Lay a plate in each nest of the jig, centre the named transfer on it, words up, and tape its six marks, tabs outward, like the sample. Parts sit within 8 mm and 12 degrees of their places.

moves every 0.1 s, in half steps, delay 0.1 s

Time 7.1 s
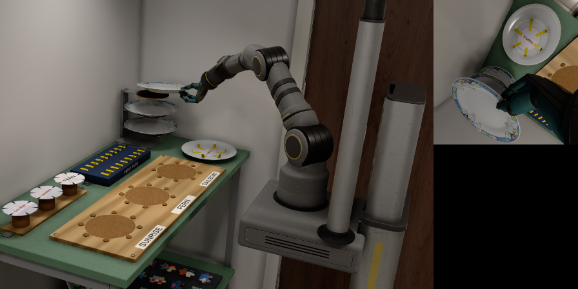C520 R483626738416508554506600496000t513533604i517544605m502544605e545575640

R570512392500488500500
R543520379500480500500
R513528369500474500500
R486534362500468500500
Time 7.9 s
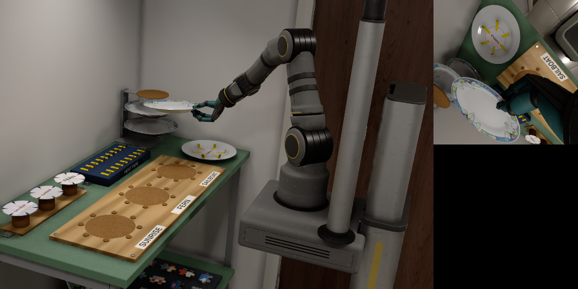C520 R493633702407508536508600497000t513533604i517544605m502544605e558559623

R457540363500464500500
R457540363500464500500
R457540363500462500500
R457540363500462500500t502530483m502488493
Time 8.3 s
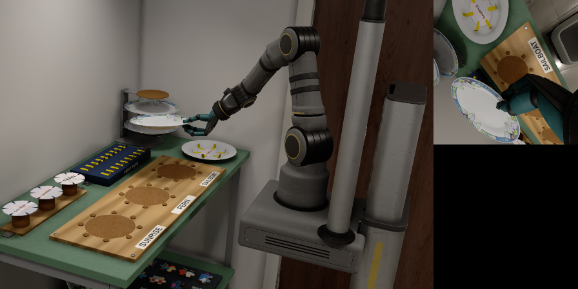C520 R486640680402509518509600499000t513533604i517544605m502544605e559558618

R457540361501462502500
R457540361501464502500
R457540361500464500500
R457540363500464500500
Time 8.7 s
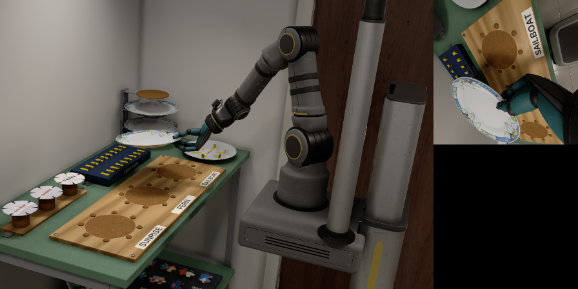C520 R480646659400509499509600501000t513533604i517544605m502544605e558557616

R455540363498464501500
R455540363498464501500
R455540363498464501500
R457540363500464500500
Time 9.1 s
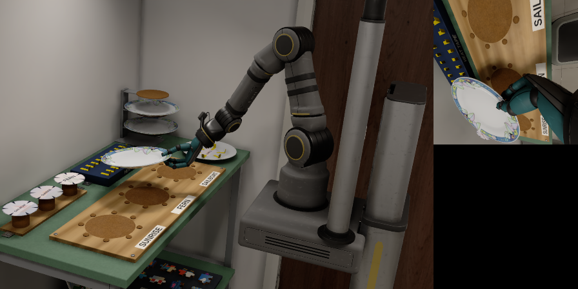C520 R473652638402510481510599502000t513533604i517544605m502544605e554558616

R457540363500464500500
R458538366500466500500
R460536374498468501500
R465530389498472501500e453524512
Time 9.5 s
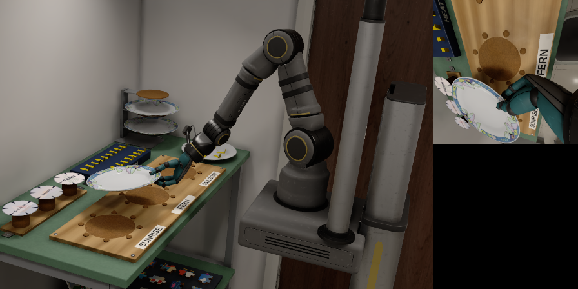C520 R467659616408511464510599504000t513533604i517544605m502544605e547560617

R471526409498476501500
R477518430499482502500
R483514449499486502500
R490508465
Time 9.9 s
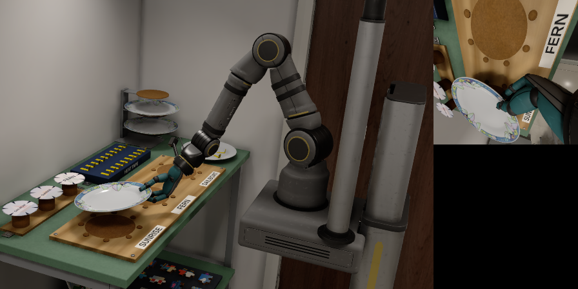C520 R463663600413511451510599505000t513533604i517544605m502544605e541564618

R494504481
Rt501529484m502487493
hold
hold
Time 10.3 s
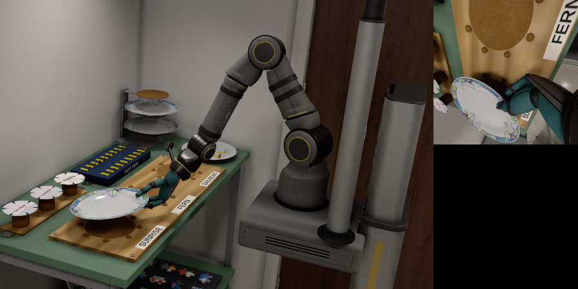C520 R461665596415511448509599505000t513533604i517544605m503544605e538565618

hold
hold
hold
R501496502
